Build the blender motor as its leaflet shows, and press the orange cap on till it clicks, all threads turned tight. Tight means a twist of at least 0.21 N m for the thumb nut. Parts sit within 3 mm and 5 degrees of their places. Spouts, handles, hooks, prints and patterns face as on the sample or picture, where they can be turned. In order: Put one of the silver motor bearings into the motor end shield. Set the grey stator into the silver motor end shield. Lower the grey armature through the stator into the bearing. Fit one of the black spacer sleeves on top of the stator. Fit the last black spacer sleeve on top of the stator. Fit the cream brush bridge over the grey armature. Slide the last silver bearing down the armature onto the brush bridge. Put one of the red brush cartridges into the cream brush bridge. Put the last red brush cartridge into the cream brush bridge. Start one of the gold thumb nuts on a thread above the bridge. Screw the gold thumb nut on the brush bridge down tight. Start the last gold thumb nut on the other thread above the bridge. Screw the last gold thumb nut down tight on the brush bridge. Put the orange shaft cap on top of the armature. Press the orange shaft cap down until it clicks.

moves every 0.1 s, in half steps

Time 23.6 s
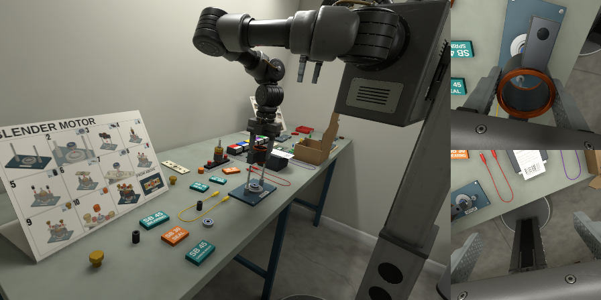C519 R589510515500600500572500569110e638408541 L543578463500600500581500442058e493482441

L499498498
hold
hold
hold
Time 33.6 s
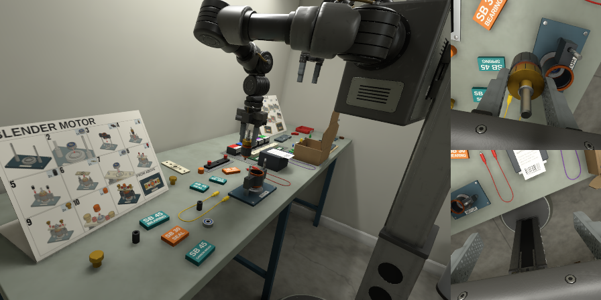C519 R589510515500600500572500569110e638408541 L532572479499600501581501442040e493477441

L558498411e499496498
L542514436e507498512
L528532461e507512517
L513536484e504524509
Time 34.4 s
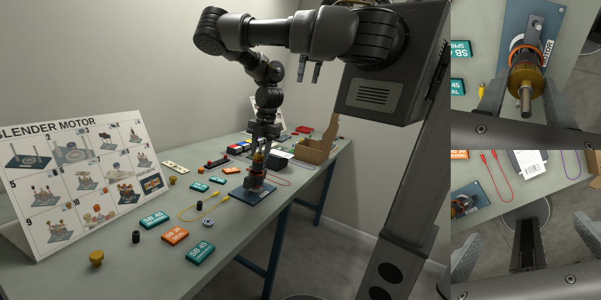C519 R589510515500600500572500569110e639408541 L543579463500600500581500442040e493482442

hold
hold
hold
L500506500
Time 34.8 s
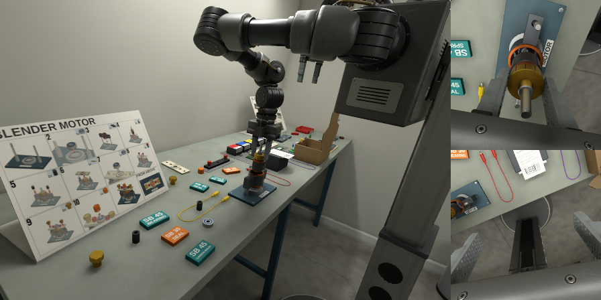C519 R589510515500600500572500569110e638408541 L543579463500600500581500442040e493482442

L500516500
L502518499
L502514499
L501510502
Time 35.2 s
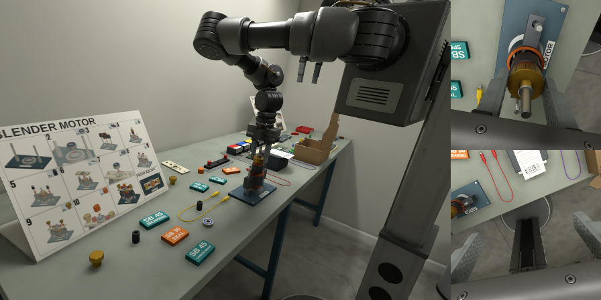C519 R589510515500600500572500569110e638408541 L543582463500600500581500442040e493485442

L500508500
L502504499
L502500499
hold
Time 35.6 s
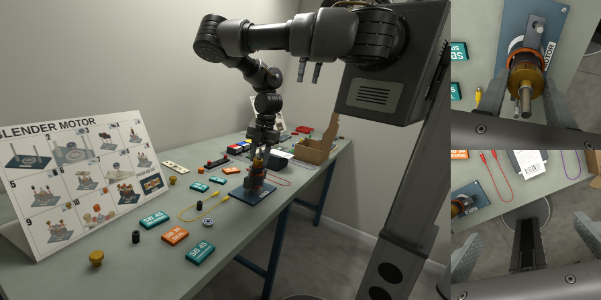C519 R589510515500600500572500569110e638408541 L543584463500600500581500442040e493487442

hold
L500510500
L500522500
L500536500
L500538500
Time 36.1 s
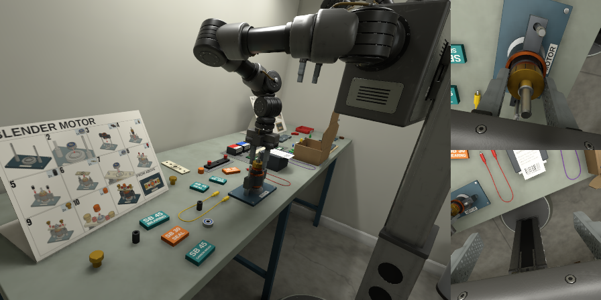C519 R589510515500600500572500569110e638408541 L543588463500600500581500442040e494490442

L501534497
L501524497
L499516498
hold
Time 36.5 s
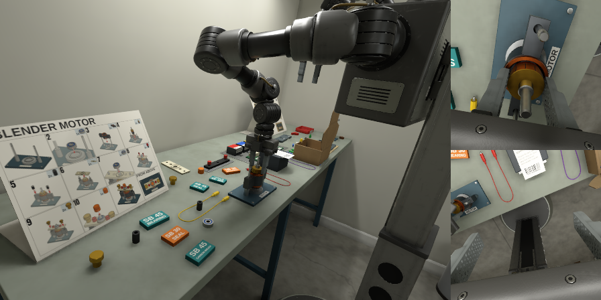C519 R589510515500600500572500569110e638408541 L543592463500600500581500442041e494494441

L500504500
L500500500
hold
hold
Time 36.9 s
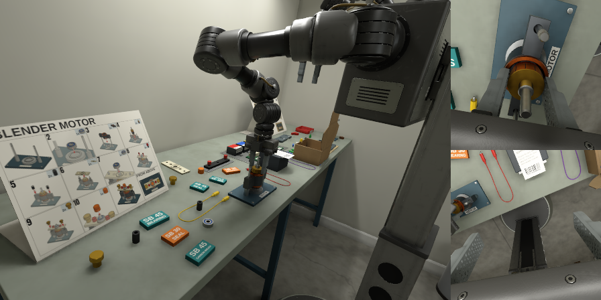C519 R589511515500600500572500569110e638408541 L543592463500600500581500442040e494494441

hold
L499502498500500500515
hold
hold
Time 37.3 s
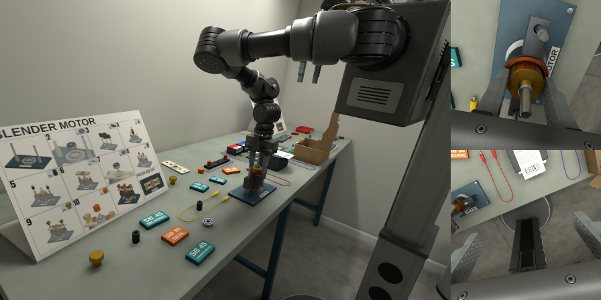C519 R589510515500600500572500569110e638408541 L543592463500600500581500442040e494494441

hold
L500500500
hold
hold
hold
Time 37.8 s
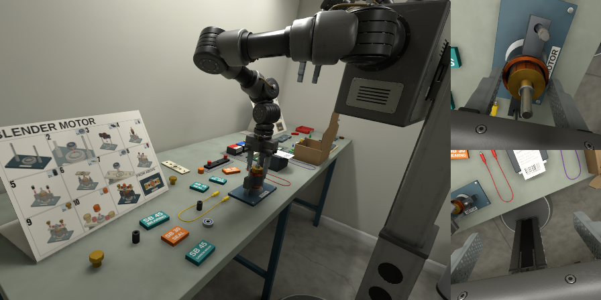C519 R589510515500600500572500569110e638408541 L543593463500600500581500442055e494494441

L500488500
L500472500
L500446500
L499428498e496432506
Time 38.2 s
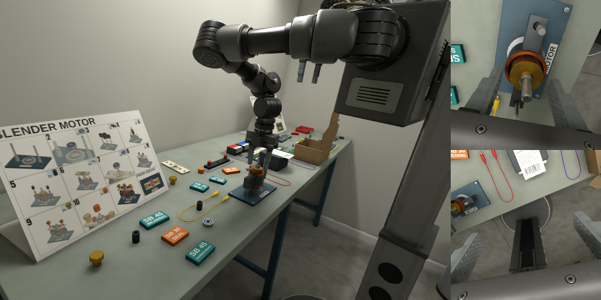C519 R589510515500600500572500569110e638408541 L543586463500600500581500442055e493490441

L496422495
L487428488500496500500
L462454470500490500500
L437482449500486500500
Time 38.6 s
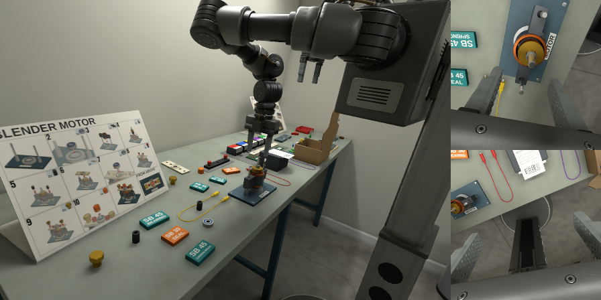C519 R589510515500600500572500569110e638408541 L539574459500600501584500445055e491478437

L418512433500480500500
L414528428499476498500
L414538428498472501500e471520372
L416542432498470501500e484520375
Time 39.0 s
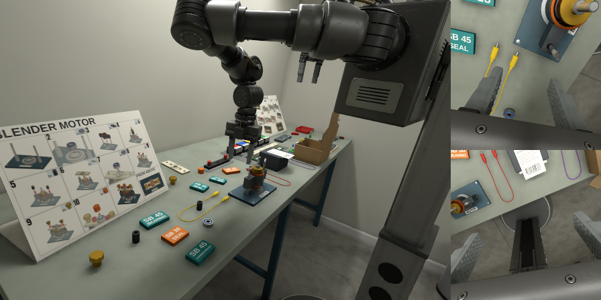C519 R588510515500600500572500569110e638408541 L522579446500600500591500460055e484480412

L418544433500468500500e494522376
L418548433500468500500e500526380
L418550433501470502500e507522396
L418554433501474502500
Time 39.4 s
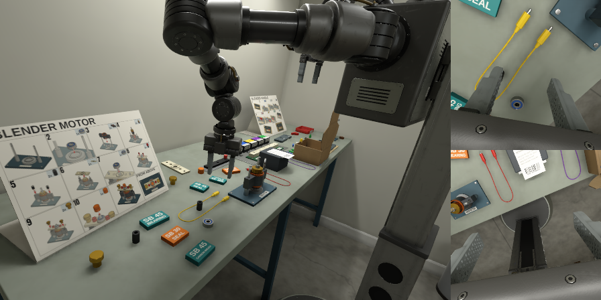C519 R589510515500600500572500569110e639408541 L506589433500600500598500479055e483485390

L425552441501478502500
L437550449500484500500e515532434
L459542467500490500500
L477532479500494500500
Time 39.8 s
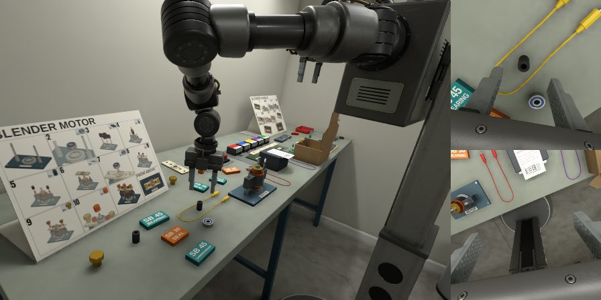C519 R589510515500600500572500569110e638408541 L496597424501600500599499489055e486490377

L492518495
L497506499
hold
hold
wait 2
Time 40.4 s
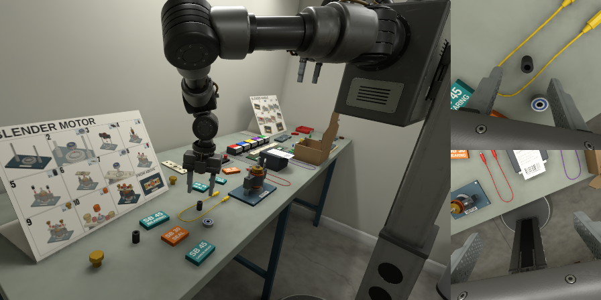C519 R589510515500600500572500569110e638408541 L495600423501600500599499490055e486491376

L503512501500500500482
L503528503
L503546503
L501554504
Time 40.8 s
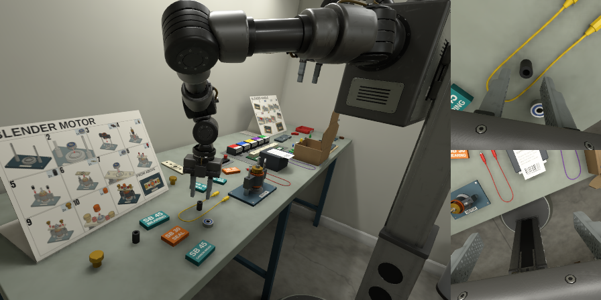C519 R589510515500600500572500569110e638408541 L495604424501600500599499490037e486494378

L501550502
L500536500501500502500
L501518497
L502506499
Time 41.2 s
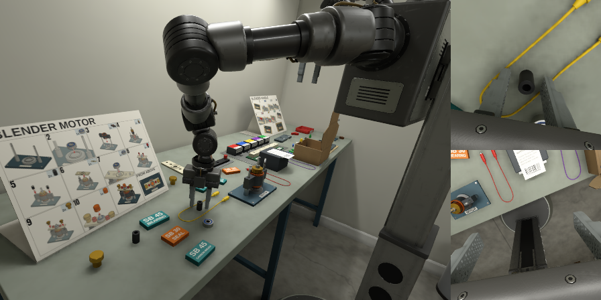C519 R589510515500600500572500569110e638408541 L495612424500600500599500490037e486499381

hold
hold
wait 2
L500500500500500500463
hold
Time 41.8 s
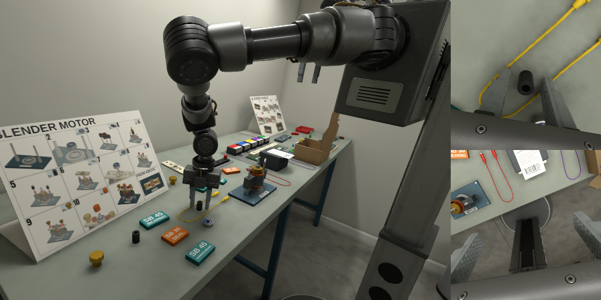C519 R589510515500600500572500569110e638408541 L495612424500600500599500490037e486499381

hold
hold
hold
hold
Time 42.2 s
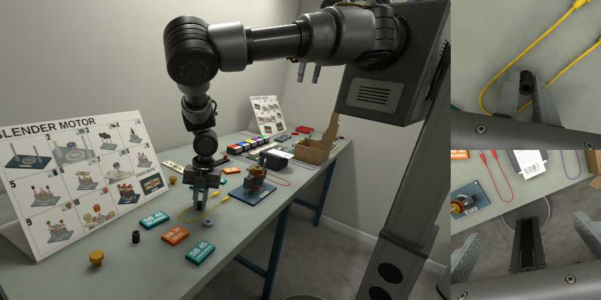C519 R589510515500600500572500569110e638408541 L495612424500600500599500490016e486499381

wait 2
L500486500
L501468504
L508444525500504500500
L516430547499508498500e488464530
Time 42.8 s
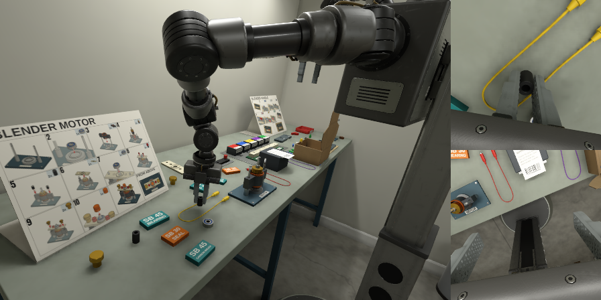C519 R589510515500600500572500569110e638408541 L495608425500600500599500490016e486496380

L527426575499514498500e485462566
L536430591498516501500
L547436598498520501500
L555440597500522500500
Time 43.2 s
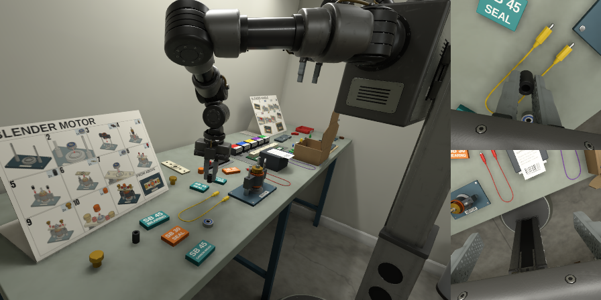C519 R589510515500600500572500569110e638408541 L502593442500600500598500479016e483490395

L563444591500524500500
L572446586500526500500
L581450580500526500500e515472616
L589452575499526498500e522466618
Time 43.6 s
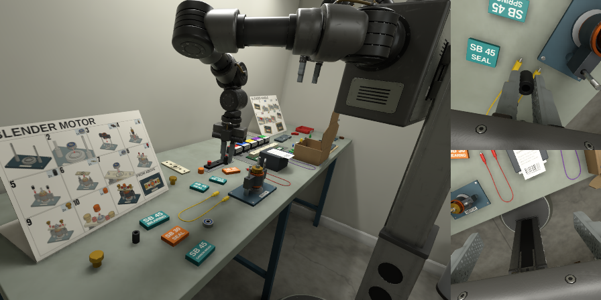C519 R589510515500600500572500569110e638408541 L515582459500600500593500463016e484485415

L597454567499524498500e531472617
L602456559500524500500e535476613
L609466548500522500500e544486614
L612474540500518500500e557474617
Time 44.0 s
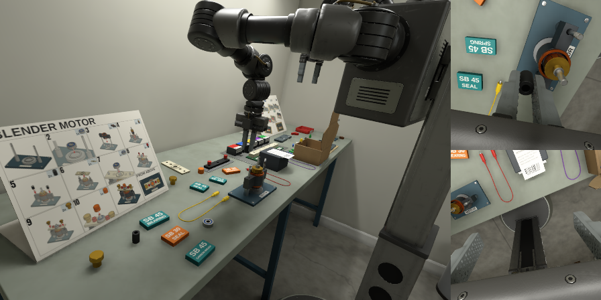C519 R589510515500600500572500569110e638408541 L535574470500600500586500448016e491480438

L602496529499514498500e559478606
L583514519499510498500e555498586
L549528511500506500500
L522532502
